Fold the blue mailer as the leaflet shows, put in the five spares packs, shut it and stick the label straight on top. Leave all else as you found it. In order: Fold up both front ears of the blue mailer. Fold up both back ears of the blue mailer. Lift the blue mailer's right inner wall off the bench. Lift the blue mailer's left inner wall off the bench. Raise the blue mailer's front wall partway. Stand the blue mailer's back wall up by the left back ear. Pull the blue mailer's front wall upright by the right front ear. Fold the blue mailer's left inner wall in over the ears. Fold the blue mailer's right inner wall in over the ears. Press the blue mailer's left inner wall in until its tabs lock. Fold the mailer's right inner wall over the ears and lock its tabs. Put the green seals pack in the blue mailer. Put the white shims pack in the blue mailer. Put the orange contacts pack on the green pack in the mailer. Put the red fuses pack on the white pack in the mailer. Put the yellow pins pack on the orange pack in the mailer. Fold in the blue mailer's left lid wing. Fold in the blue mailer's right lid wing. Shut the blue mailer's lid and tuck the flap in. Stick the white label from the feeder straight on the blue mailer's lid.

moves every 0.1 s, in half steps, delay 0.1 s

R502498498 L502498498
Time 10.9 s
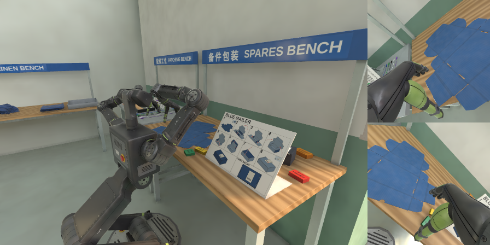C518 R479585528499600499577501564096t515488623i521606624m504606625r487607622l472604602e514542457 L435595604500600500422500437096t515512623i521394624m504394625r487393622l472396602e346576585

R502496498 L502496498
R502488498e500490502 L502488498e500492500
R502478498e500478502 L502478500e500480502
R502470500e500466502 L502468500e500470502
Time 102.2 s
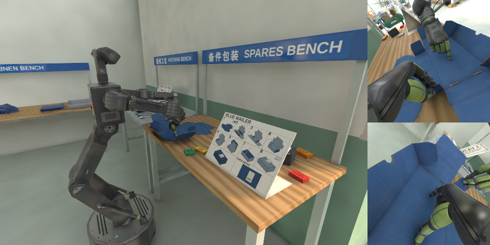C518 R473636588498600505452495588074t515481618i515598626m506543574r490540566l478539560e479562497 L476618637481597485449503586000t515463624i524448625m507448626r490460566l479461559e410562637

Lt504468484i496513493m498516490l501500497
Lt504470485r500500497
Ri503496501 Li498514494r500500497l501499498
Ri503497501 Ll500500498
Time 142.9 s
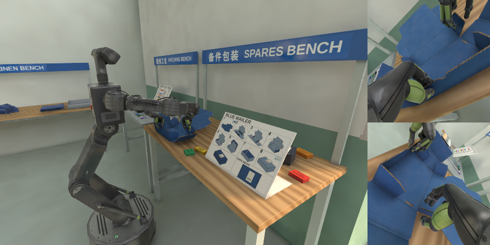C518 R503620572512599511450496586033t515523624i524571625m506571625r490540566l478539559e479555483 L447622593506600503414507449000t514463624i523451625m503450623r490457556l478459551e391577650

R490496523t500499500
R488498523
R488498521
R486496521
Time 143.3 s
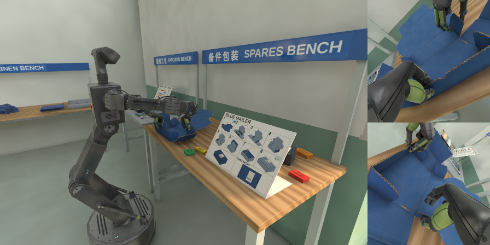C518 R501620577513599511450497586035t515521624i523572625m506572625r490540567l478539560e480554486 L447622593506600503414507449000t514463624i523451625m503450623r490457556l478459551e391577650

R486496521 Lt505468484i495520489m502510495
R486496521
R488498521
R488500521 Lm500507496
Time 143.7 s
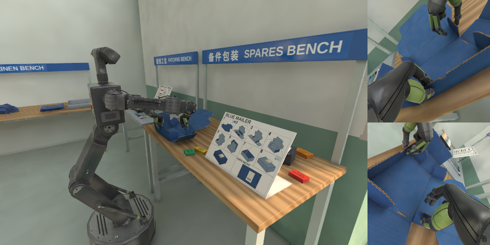C518 R499620581513599511450497586035t515521624i523572625m506572625r490540567l478539560e480554489 L447622593506600503414507449000t514463624i522452625m506451623r490457556l478459551e391577650

R488504521
R490504519
R492504517
R495502514
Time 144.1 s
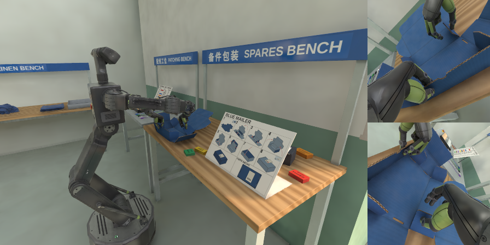C518 R497621585513599511450497586036t515521624i523572625m506572625r490540567l478539560e480555493 L447622593506600503414507449000t514463624i522451625m506450623r490457556l478459551e391577650

R495500508
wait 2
Rt500501500
R500498498t500506500i500496500m500495500
R503494488e501494492
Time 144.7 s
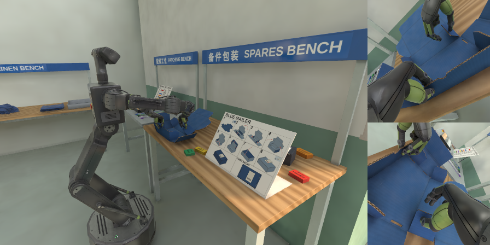C518 R496621586513599511450497586035t515521624i523571625m506572625r490540567l478539560e480555494 L447622593506600503414507449000t514463624i522451625m506450623r490457556l478459551e391577650

R506492476i500496500e500490480
R511492471t500505500i500496500m500495500 Lm499506497
R513496469t500505500i500496500
R511498471i500496500m500495500
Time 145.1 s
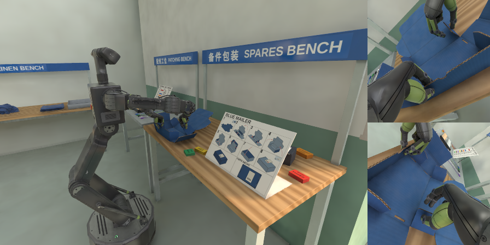C518 R498620581513599511450497586022t515528625i523566625m506566625r490540567l478539560e480554489 L447622593506600503414507449000t514463624i522451625m506450623r490457556l478459551e391577650

R511498471t500504500i500496500m500495500
R510498473t500505500i500496500m500495500
R510498473500500502500t500505500i500496500m500495500
R506498482t500505500i500496500m500495500
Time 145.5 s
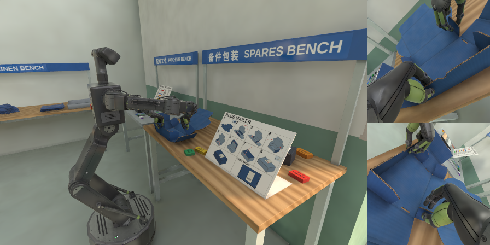C518 R501620575512599511450496586011t515534625i524561625m506560625r490540567l478539560e480554484 L447622593506600503414507449000t514462624i522451625m506450623r490457556l478459551e391577650

R503498494t500505500i500496500m500495500
Rt500505500i500496500m500495500
R498498502t500505500i500495500m500495500
Rt500500499i500495500m500500499
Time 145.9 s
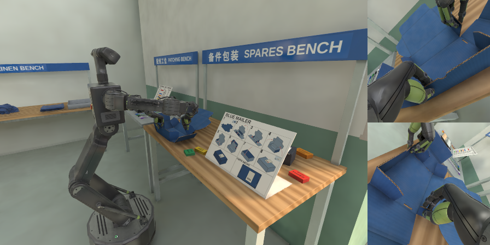C518 R501620574512599511450496586002t515538625i524556625m506554626r490540567l478539560e480554484 L447622593506600503414507449000t514462624i522451625m506450623r490457556l478459551e391577650

Rt500500499i500495500m500500499
Rt500510497i499498499m500495498r500500499l501500499
Rt502524491i498493496m499489495r500500497l501500497
Rt504534484i497488493m499485492
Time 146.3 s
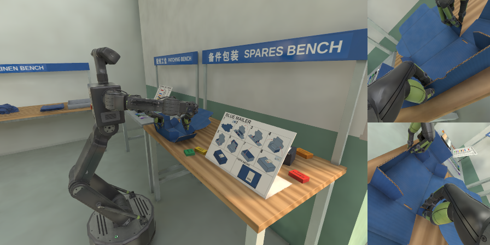C518 R501620573512599511450496586000t515539625i523553625m506554625r490540566l479539560e480554484 L447622593506600503414507449000t514462624i522451625m506450623r490457556l478459551e391577650

Rt504534482i497485492m498483490r500500497l501500497
Rt505533483i497486493r500500497l501500497
R496498500500502498500r500500497
R487504491507502485500r500500497l500500498
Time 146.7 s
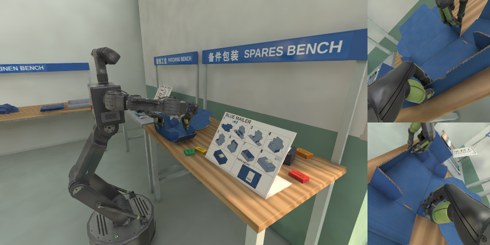C518 R501620574512599511450496586000t516541624i526552624m507553625r490540562l479539556e479554483 L447622593506600503414507449000t514463624i522451625m506450623r490457556l478459551e391577650

R475512482514502473500r500500497l500500498e489492445
R468520477517502469500e487494445
R466524479514500473500r500501497l500501498e486496451
R465528481509500483500
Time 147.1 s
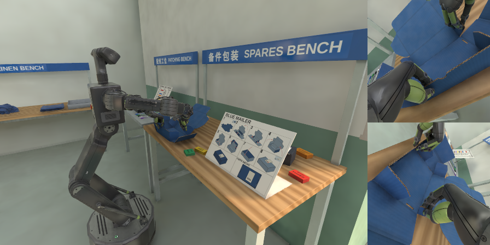C518 R498621571528594520450497587000t516541624i526552624m507553625r490540559l479539553e478553474 L447622593506600503414507449000t514462624i522451625m506450623r490457556l478459551e391577650

R467532483505500490500
R473532486503500494500
R477532486502502498500t505534483r499501499l500501499
R483530489500502500500
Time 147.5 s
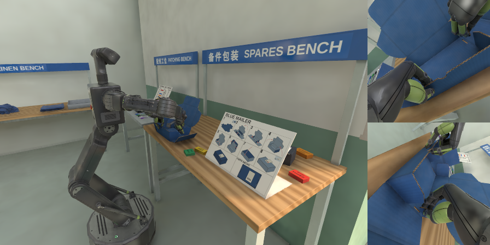C518 R492626568538589526449496586000t515541624i525552624m507553624r490541557l479540552e475553468 L447622593506600503414507449000t514462624i522451625m506450623r490457556l478459551e391577650

R487526491500500500500
Rt507534482r500502499l500501499
R496510496
hold
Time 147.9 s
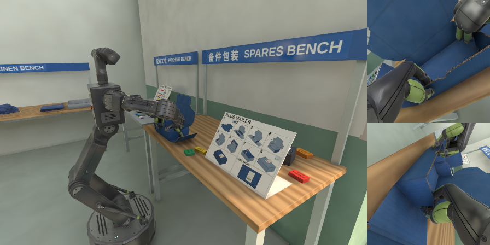C518 R490630567539588527449496586000t514540625i525552624m507553624r490542556l478541551e475555467 L447622593506600503414507449000t514462624i522451625m506450623r490457556l478459551e391577650

hold
hold
R498510498498502500500t508534482
R496512496500502496500
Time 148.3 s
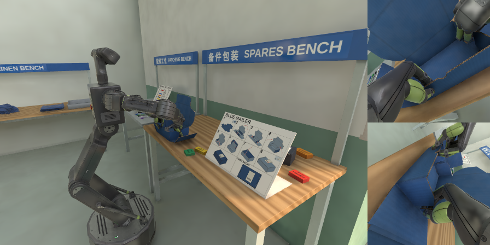C518 R490630567540587527449496586000t514541624i525552624m507553624r490543556l478542550e475555467 L447622593506600503414507449000t514462624i522451625m506450623r490457556l478459551e391577650

R498512496503502494500 Lt506469485m500507497
R498512496502502496500
R498512498502502496500t509534482i495487494
R498512498502500496500
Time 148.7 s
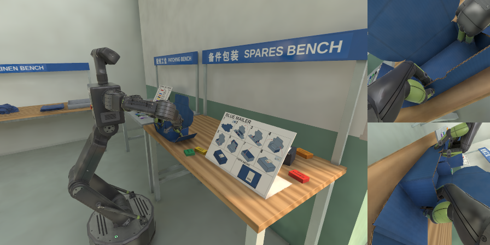C518 R489631566544584530450496586000t514541624i525552624m507553624r490543556l478542550e474556466 L447622593506600503414507449000t514462624i522451625m507450624r490457556l478459551e391577650

R500510498500500498500
hold
hold
R500508498498502498500 Lt504476490i496516492m499505497
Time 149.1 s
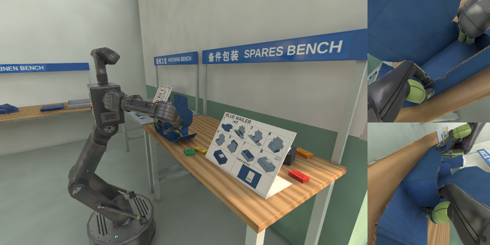C518 R489631566546583531449496586000t514541624i525552624m507553624r490543556l478542550e474557465 L447622593506600503414507449000t514462624i522451625m507450624r490457556l478459551e391577650

R500510498500502496500 Lt501491497i499505498m500502499
R500510498502502496500t510535481m497483491 L498506502t500501500i500499500m500499500
R500510496502502496500 L498502502t500503500i499496500m500497500
L500500502t500504500i500495500m500494500
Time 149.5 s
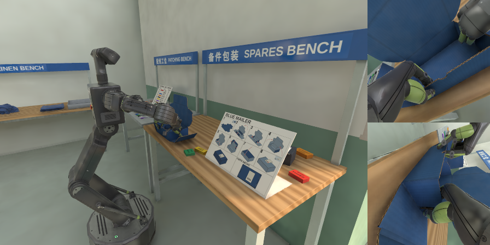C518 R489632566549581533449496586000t515541625i525552624m507553624r490543556l478542550e473560463 L447622594506600503414507449001t514466624i523450625m507449624r490457556l478459551e391577650

L500496500t501515500i500481501m500482501r500500503l500501502
Lt502516499i500482500r500501504l500502505
Lt501510500i500486500r500502507l500501504
Lt501500500i501495500r500501504
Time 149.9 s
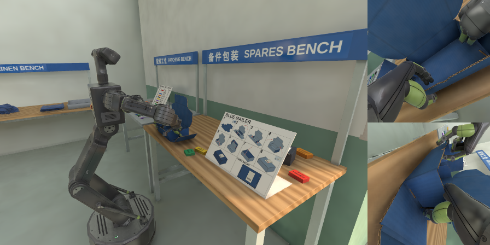C518 R489632566549581533449496586000t515541624i525552625m507553624r490543556l478542550e472560463 L447622594506600503414507449034t515481624i523432625m507432625r490459560l478460555e391577650

Lt500496500r500500504l500500502
Lt500496500r500500502
Lm500499501r500500502
Lr500500502l501500502
Lr500500502
Lr500501501
Rt511535481i495485493 Lr500501501l500500501
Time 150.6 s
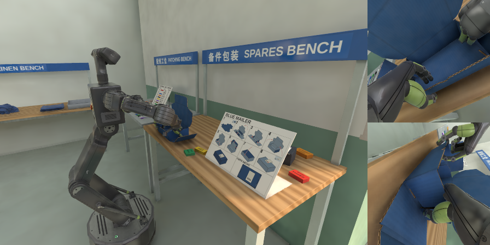C518 R489632566549581533449496586000t515541624i525552625m507553624r490543556l478542550e472560463 L447622594506600503414507449031t515476624i524430626m507430626r490459566l479460559e391577650

Lt500506501i500494500m500494500l500501501
R498508500498500498500 Lt500516501i500484500m500485500
R496508498500500496500 L498494500t500515500
R496508498500502496500i492485492 L496468500
R496510498500502496500 L494440499
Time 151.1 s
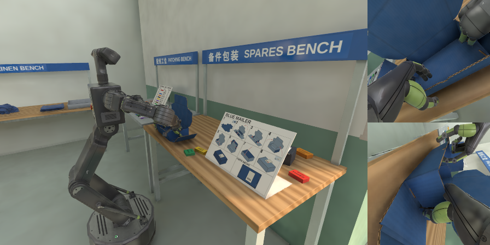C518 R489632566551579533449496586000t516540625i528551624m507552624r490543556l478542550e472561462 L447622594506600503414507449056t515488625i524417626m507417626r490460566l479461560e391577650

R498510496503500494500 L492434505500506498500
R500510496503500494500i501487494m498484491 L491442513500514498500e486460527
R500510496 L490454525500526496500
L491464535501534494500
